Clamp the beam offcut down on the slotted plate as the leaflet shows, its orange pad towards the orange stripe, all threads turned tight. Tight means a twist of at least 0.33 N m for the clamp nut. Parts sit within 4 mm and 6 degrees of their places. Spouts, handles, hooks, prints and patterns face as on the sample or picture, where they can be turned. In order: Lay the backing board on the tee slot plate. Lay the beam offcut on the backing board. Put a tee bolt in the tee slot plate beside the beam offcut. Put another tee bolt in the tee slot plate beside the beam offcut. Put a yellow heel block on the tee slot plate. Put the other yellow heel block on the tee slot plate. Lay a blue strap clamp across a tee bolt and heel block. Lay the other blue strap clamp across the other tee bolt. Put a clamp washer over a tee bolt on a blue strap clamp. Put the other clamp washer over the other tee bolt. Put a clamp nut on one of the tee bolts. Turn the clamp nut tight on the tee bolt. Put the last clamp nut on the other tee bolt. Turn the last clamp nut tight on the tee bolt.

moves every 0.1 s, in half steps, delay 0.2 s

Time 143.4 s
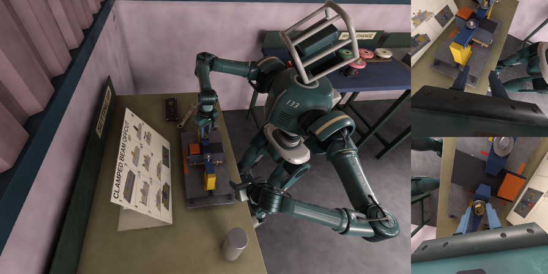C548 R508685417500600500431499427030e505634492 L541680352471569566592500539044e630646303

R500500500500390500500
R500500500500392500500
R500500500499392498500
R500500500497392499500
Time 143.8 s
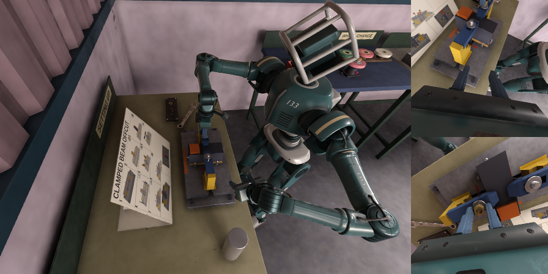C548 R508685417500600500495500400030e505635492 L541680352471569566592500539044e630646303

R500500500498416501500e500498504
R500500500500458500500
R500500500500488500500
hold
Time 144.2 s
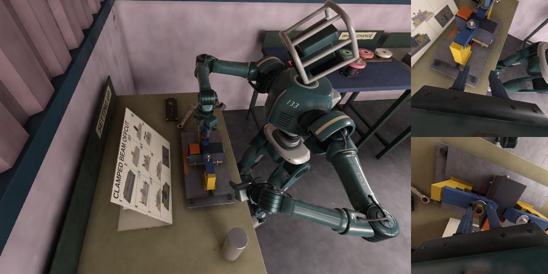C548 R508685417500600499567499426030e505636492 L541680352471569566592500539044e630646303

hold
R500500500500500500471
hold
hold
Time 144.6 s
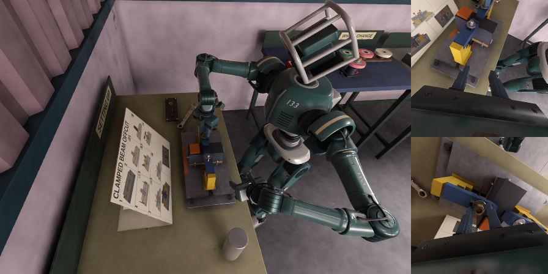C548 R508685417500600499575499433030e505636492 L541680352471569566592500539044e630646303

hold
R500500500500526500500
R500500500502568499500
R500500500502598499500
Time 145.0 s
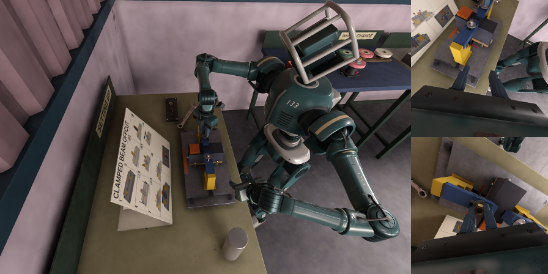C548 R508685417500600499575499433020e505636492 L541680352471569566592500539044e630646303

R500500500502608499500
R500500500502610499500
R503500501502610499500
R503500501502610499500
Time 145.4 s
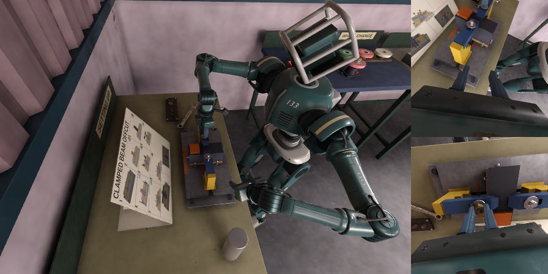C548 R508685417500600499521499402020e505635492 L541680352471569566592500539044e630646303

R503500501501610497500
R502500499501610497500e501490497
R502502499501610497500
R502502499501610497500
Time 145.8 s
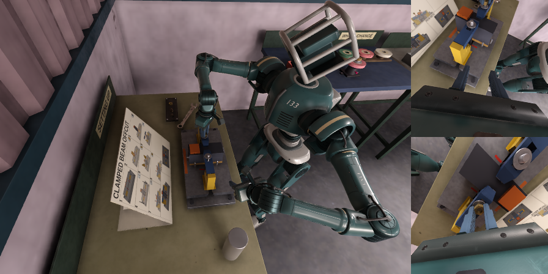C548 R508685417499600499443499418020e505635492 L541680352471569566592500539044e630646303

R503502501501612497500
R502502499501612497500
R502502499499610498500
R502502499499610498500
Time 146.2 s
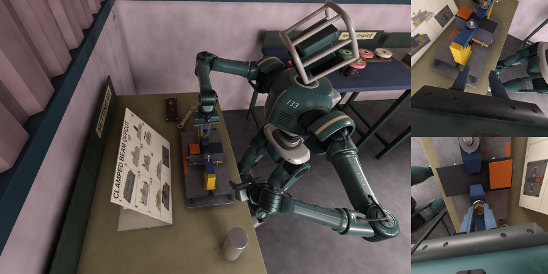C548 R508685417499600500401499485020e505633492 L541680352471569566592500539044e630646303

R502502499498610496500e501492502
R502502499498610496500
R502502499498610496500
R502502499499610498500
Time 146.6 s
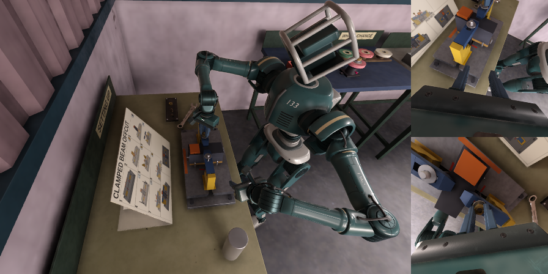C548 R508685417498600500421499562020e505631492 L541679353471569566592500539044e630646303

R501502497499610498500
R503502496499610498500
R501502497499610498500
R502502499499610498500
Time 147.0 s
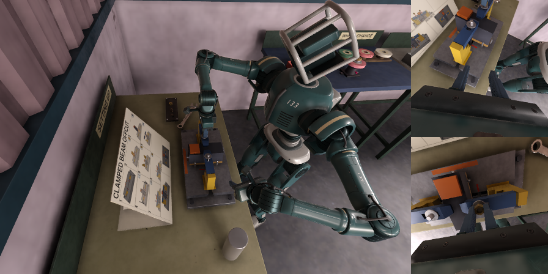C548 R508685417499600501481499598020e505630492 L541680353471569566592500539044e630646303

R502502499499610498500e502488504
R502502499499610498500
R502502499499612498500
R502502499499586498500
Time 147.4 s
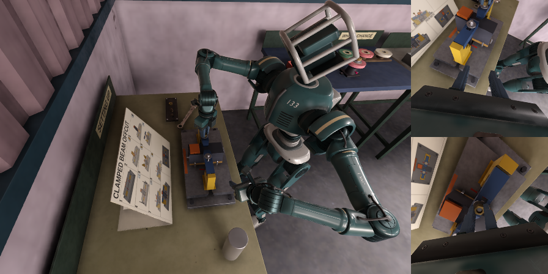C548 R508685417499600501566500575020e505628492 L541680352471569566592500539044e630646303

R500502500499542498500
hold
hold
R502502499499500498510
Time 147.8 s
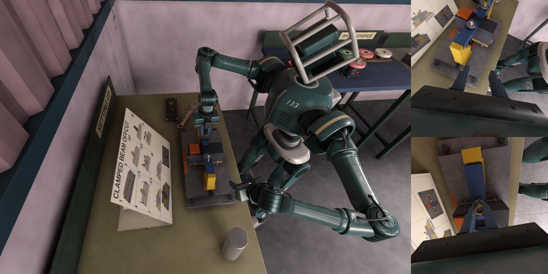C548 R508686417499600500597501525020e506627492 L541680352471569566592500539044e630646303

hold
hold
hold
R497498499500492500500
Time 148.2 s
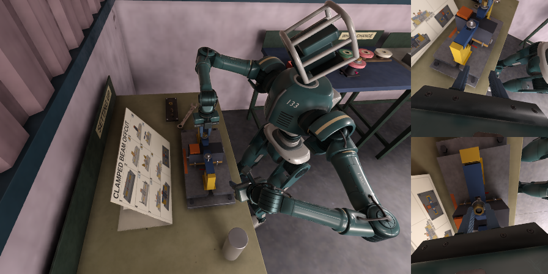C548 R508686417500600500597500524025e506627492 L541680352471569566592500539044e630646303

R497500499500456500500
R500500500498414501500
R500500500498396501500
R500500500500392500500
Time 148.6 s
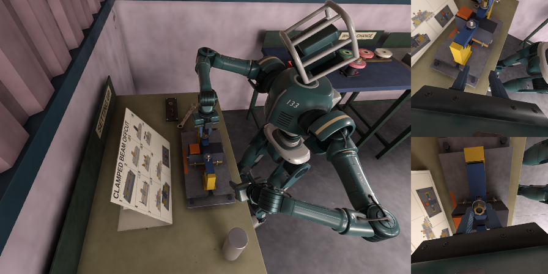C548 R508686416500600500593500537030e505628492 L541679352471569566592500539044e630646303

R500500500500392500500
R500500500500390500500e500500500
R498500501500390500500
R500500500498392501500
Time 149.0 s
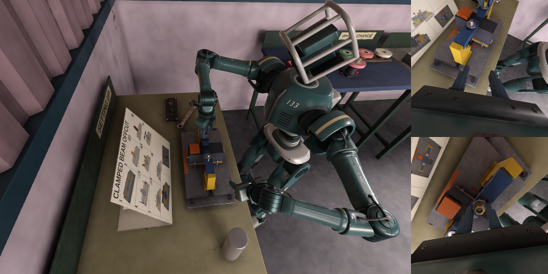C548 R508686416500600500539500592030e505630492 L541680352471569566592500539044e630646303

R500500500498392501500
R498500501500392500500
R500500500500392500500
R502500499500390500500
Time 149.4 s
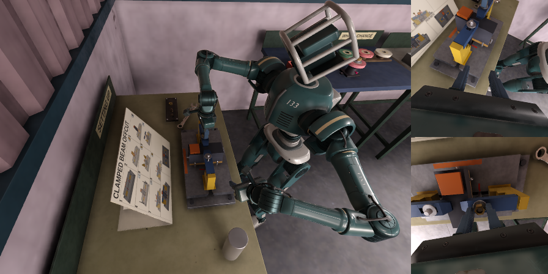C548 R508686417500600500470500595030e505631492 L541680352471569566592500539044e630646303

R500500500500390500500e500500500
R500500500500392500500
R499500498497392499500
R500500500497390499500
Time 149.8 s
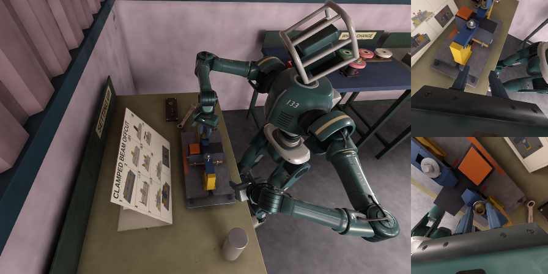C548 R508686417500600500406500535030e505632492 L541680352471569566592500539044e630646303

R498500501500392500500
R500500500500392500500
R500500500500390500500e500498500
R500500500498390501500
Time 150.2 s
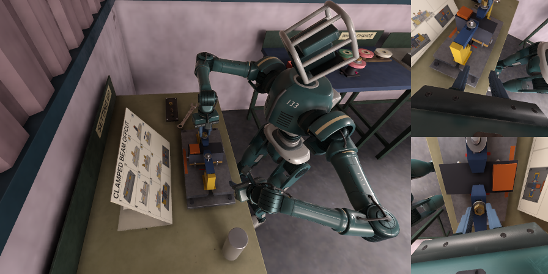C548 R508686417500600500410500457030e505634492 L541679353471569566592500539044e630646303

R500500500498392501500
R500502500500392500500
R500500500500392500500
R499500498500392500500
